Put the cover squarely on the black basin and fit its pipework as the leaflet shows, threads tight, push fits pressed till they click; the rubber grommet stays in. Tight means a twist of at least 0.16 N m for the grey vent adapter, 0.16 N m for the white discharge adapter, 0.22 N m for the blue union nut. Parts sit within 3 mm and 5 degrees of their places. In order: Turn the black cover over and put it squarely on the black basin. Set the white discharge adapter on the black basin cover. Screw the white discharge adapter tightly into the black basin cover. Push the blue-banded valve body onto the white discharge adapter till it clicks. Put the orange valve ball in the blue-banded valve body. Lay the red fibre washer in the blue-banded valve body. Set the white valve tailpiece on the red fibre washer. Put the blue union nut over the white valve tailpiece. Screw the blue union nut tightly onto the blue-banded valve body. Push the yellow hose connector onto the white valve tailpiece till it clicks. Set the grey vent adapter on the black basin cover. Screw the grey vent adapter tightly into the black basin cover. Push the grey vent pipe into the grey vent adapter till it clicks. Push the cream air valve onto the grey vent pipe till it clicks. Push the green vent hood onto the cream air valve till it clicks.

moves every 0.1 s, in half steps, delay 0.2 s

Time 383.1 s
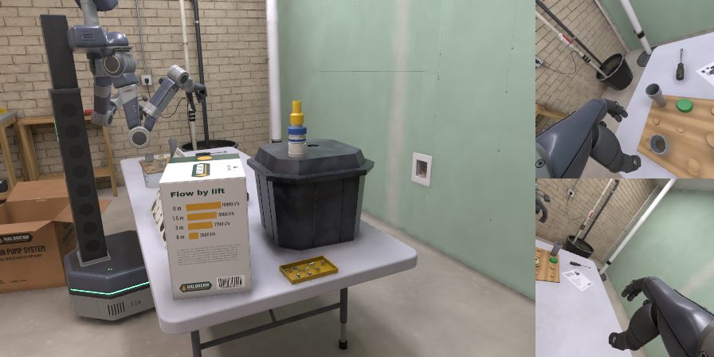C516 R414543714511591541523458588067t515506625i524588625m507587625r490540566l479539559e364568649 L297585870500600500474500403071t515496624i524410625m506410626r490459566l478461560e274560773

L507592503
L506594501
L503590501
L502582499e502502496
L501572497
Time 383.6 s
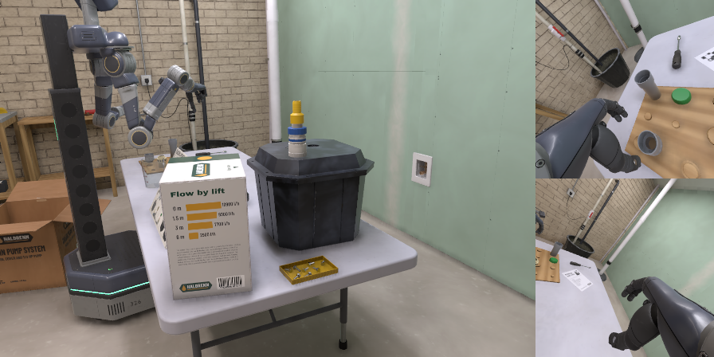C516 R414543714511591541523458588067t515506625i524588625m507587625r490540566l479539559e364568650 L299609871500600499474499403071t515496624i524410625m506410626r490459566l478461560e278562770

L499552498
L499532498
R501500497 L499514498
hold
hold
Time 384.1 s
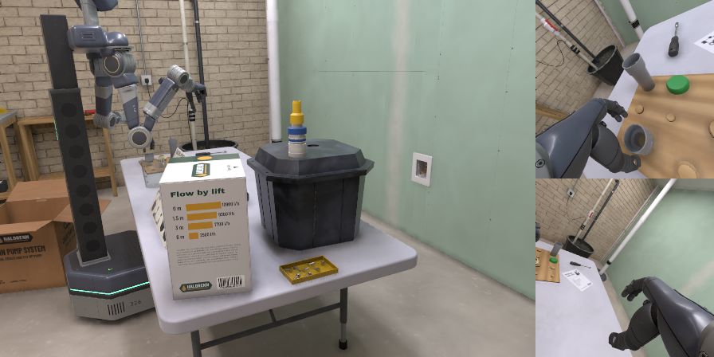C516 R414543714511591541523458588067t515506625i524588625m507587625r490540566l479539559e364568650 L299625871500600500474500403071t515496624i524410625m506410626r490459566l478461560e279562770

L499498498
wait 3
L499510498
L496522498
L496532498
L497536499t500495500i500504500m500504500
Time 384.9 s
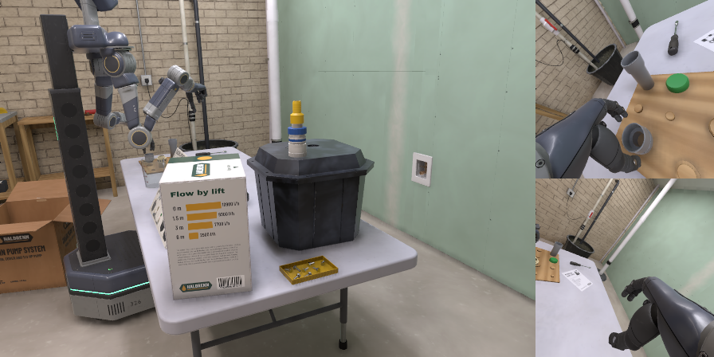C516 R414543714511591541523458588067t515506625i524588625m507587625r490540566l479539559e364568650 L299627871500600500474500403071t515496624i524410625m506410626r490459566l478461560e279562770

L499528498t500488500i500512500m500512500
L499518498t500488500i500512500m500512500
L499508498t500489500i500512500m500512500
Lt500501500i499501500m500502500
Lt501492500i499502500m500503499r500500499l500500499
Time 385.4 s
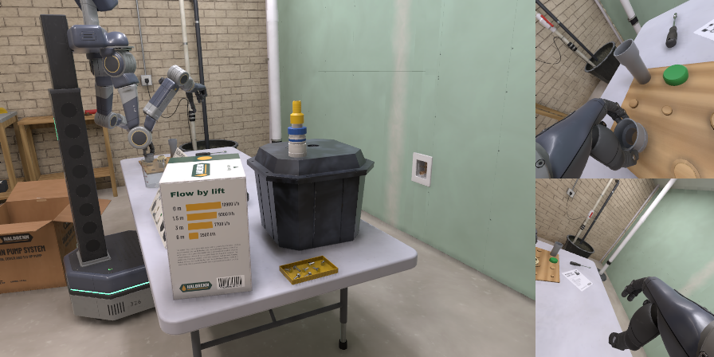C516 R414543714511591541523458588067t515506625i524588625m507587625r490540566l479539559e364568650 L298635871500600500474500403052t515487624i524420626m506420626r490459566l478461560e279562772

Lt502483498i499506499m500506498r500500497l501500497
Lt502477496i499509498m500509497
Lt501479496i499510498r500500497l501499497
Lt501478495i499513498m500512497r500500497l501500497
Lt501478496l500500498
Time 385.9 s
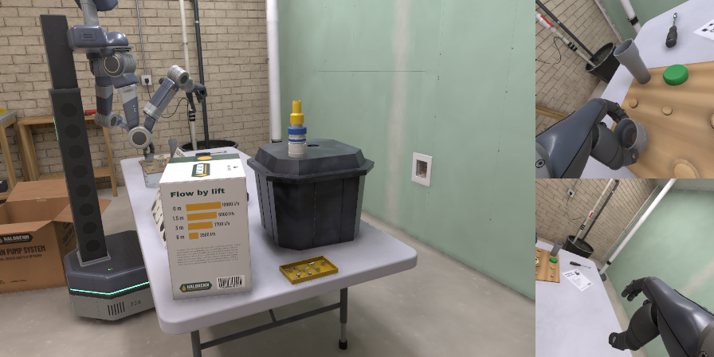C516 R414543714511591541523458588067t515506625i524588625m507587625r490540566l479539559e364568650 L298635870500600500474500403049t515485624i524420625m506421625r490459563l479461557e279562772

Lr500500497l500500498
hold
L500500500i498512499r500499497l500499498
hold
hold
Lr499499498l500499499
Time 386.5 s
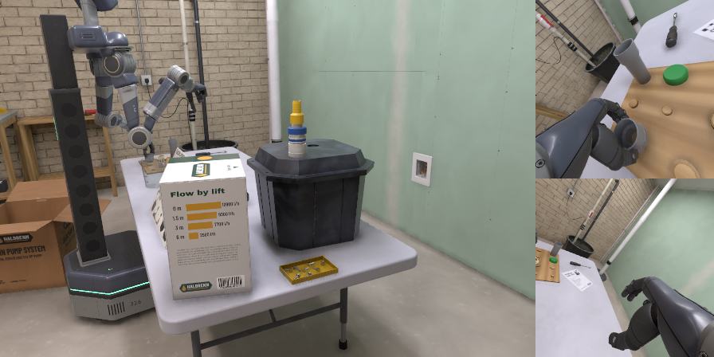C516 R414543714511591541523458588067t515506625i524588625m507587625r490540566l479539559e364568650 L298635871500600500474500403049t515485624i524421625m506421625r490459558l479460553e279562772

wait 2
L501476497500502500500
L501448497500506500500
L503418498502512499500
L511400495502516499500
L522396490500520500500e484496501
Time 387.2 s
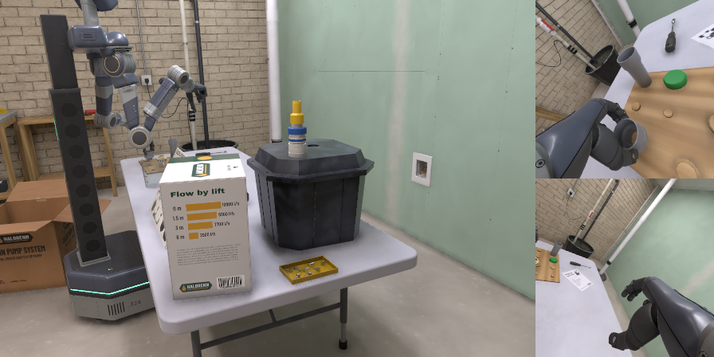C516 R414543714511591541523458588067t515506625i524588625m507587625r490540566l479539559e364568650 L299628870500600500471500404049t515485624i524421626m506421625r490458556l478459552e279562771

L535400485498524501500t500478496i499512498r500499500l500499499e484492508
L553410478500526500500e490492511
L568418476499530498500
L579432471499534498500
L586444467500534500500
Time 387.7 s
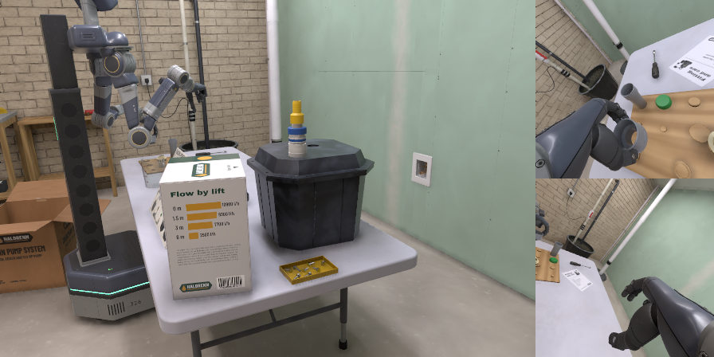C516 R414543714511591541523458588067t515506625i524588625m507587625r490540566l479539559e364568650 L309601867500600500451500413049t514486624i524422625m506421625r490457556l478458551e276562770

L591452464500534500500
L593456464499534498500
L593460464499534498500
L592460463500534500500
L592458463500532500500e513478544
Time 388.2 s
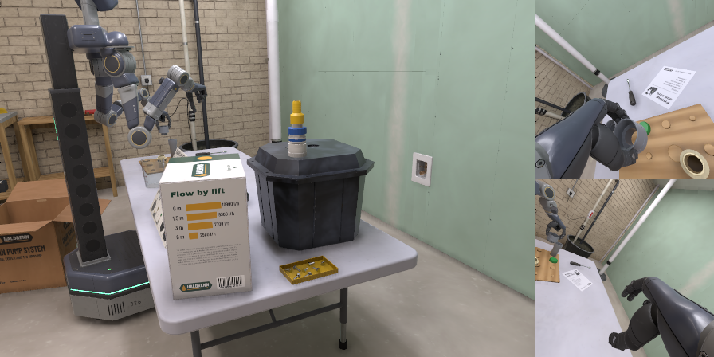C516 R414543714511591541523458588067t515506625i524588625m507587625r490540566l479539559e364568650 L333587858500600500425500434049t514486624i524422625m506421625r490457556l478458551e277559776

L592458465499532498500
L592458465499532498500
L592458463500532500500
L592460463500530500500
L592458465501530497500
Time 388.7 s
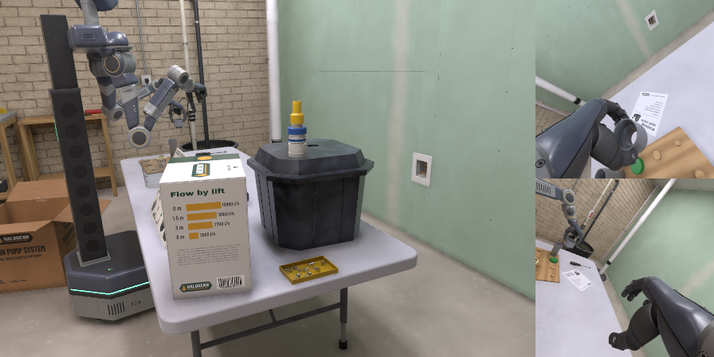C516 R414543714511591541523458588067t515506625i524588625m507587625r490540566l479539559e364568650 L360576848500600500408500460049t514486624i524422625m506421625r490457556l478458551e283553788

L592458465501530497500
L592458463500530500500e554458544
L592458463500528500500e561454540
L591458464500528500500e567454531
L591460464501528497500e572452523
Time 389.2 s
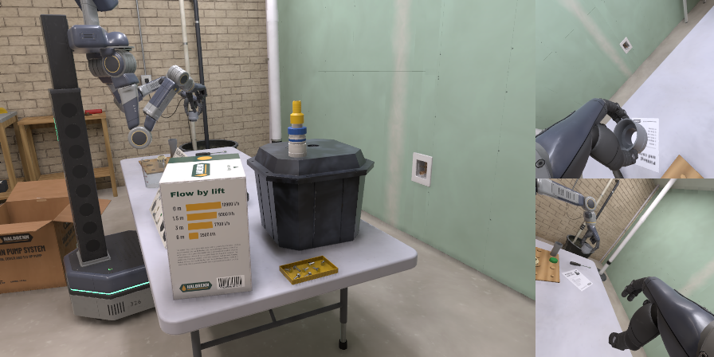C516 R414543714511591541523458588067t515506625i524588625m507587625r490540566l479539559e364568650 L386565839499600500401499489049t514486624i524422625m506421625r490457556l478458551e296543801

L587460466501528497500
L572466471500522500500
L553474478500516500500
L527486487501510497500t502478496
hold
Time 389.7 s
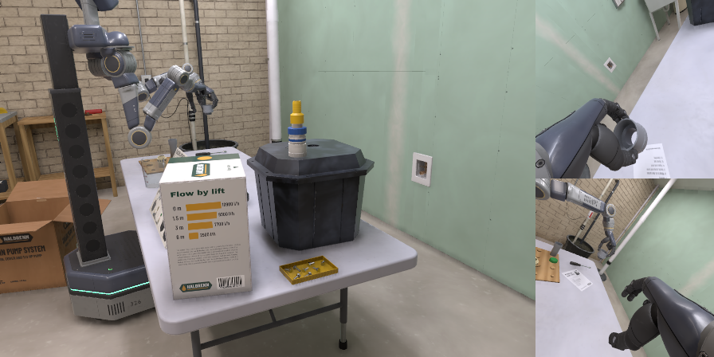C516 R415543714511591541523458588067t515506625i524588625m507587625r490540566l479539559e363568650 L409556830499600499401499513049t514486624i524422625m506421625r490457556l478458551e316530807

L497498499
hold
hold
hold
B501498498
B503492492
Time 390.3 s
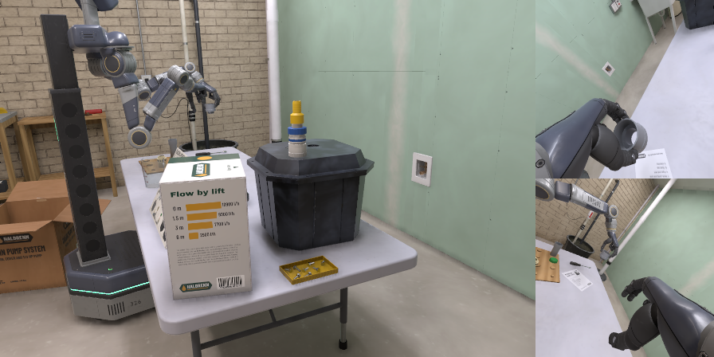C516 R414543714511591541523458588067t515506625i524588625m507587625r490540566l479539559e363568650 L411555829500600500401501516049t514486624i524422625m506421625r490457556l478458551e319528807

B506485483
B508477474
L505496492501500502500 B511468466
L501496494 B513461458
B515455451
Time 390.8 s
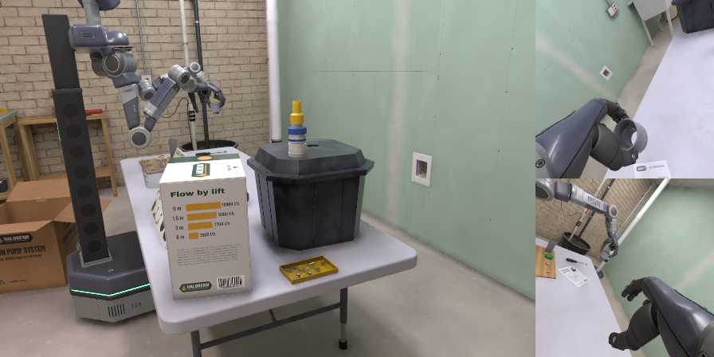C516 R420543705513591540528458586067t515506625i524588625m507587625r490540566l479539559e367568643 L423555820501600499402501520049t514486624i524422625m506421625r490457556l478458551e330528802

B516450445
B517445440
B518441435
B520438432
B520436430
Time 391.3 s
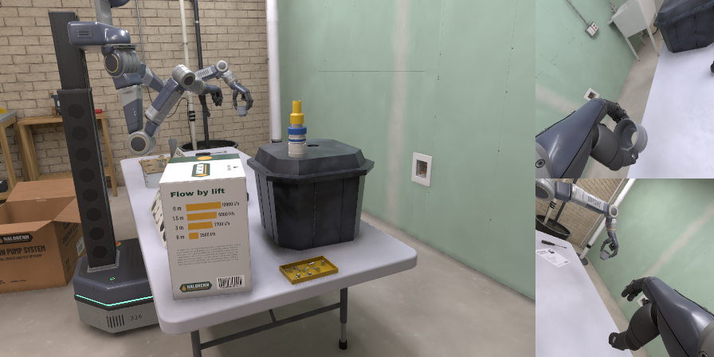C516 R441543663520591537544458579067t515506625i524588625m507587625r490540566l479539559e376568613 L466555776500600499408500539049t514486624i524422625m506421625r490457556l478458551e371528777

B520435429
B520434429
B520436430
B519438432
B518441435
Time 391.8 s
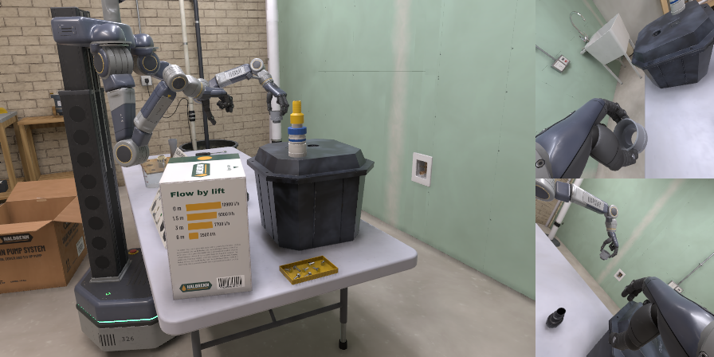C516 R456543601530591530564458565067t515506625i524588625m507587625r490540566l479539559e379568571 L510555703500600500422500562049t514486624i524422625m506421625r490457556l478458551e419528730

B518445440
B516451446
Lt503478496m500511498 B514456452
B513462459
B511470466
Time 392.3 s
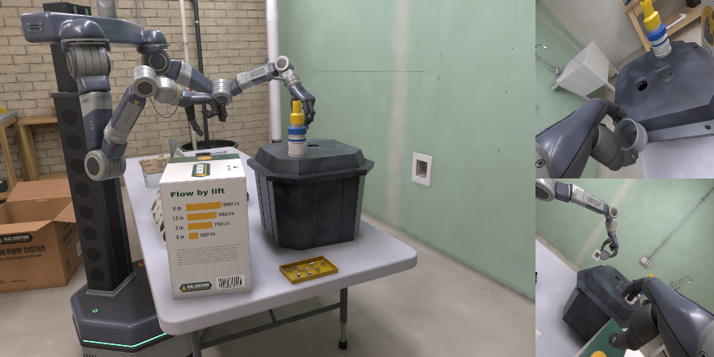C516 R454543544536591522577458547067t515506625i524588625m507587625r490540566l479539559e372568533 L531555630500600500439500579049t514486624i524422625m506421625r490457556l478458551e449528678

B508478474
B505485483
B503493493
hold
hold
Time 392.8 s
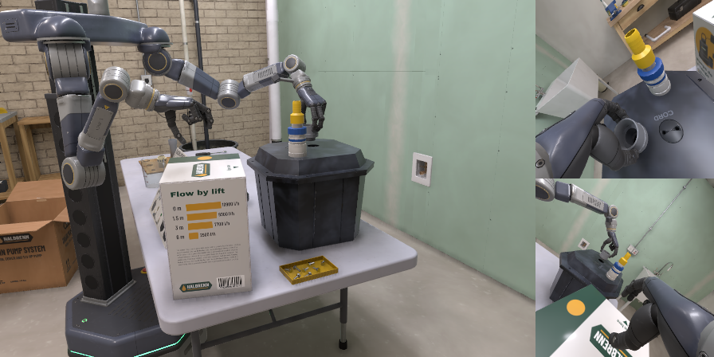C516 R448543516538591518582458538067t515506625i524588625m507587625r490540566l479539559e366568516 L535554593500600500449500586049t516486624i524421625m506422625r490457556l478458551e459528650

hold
hold
Lt500477496
hold
hold
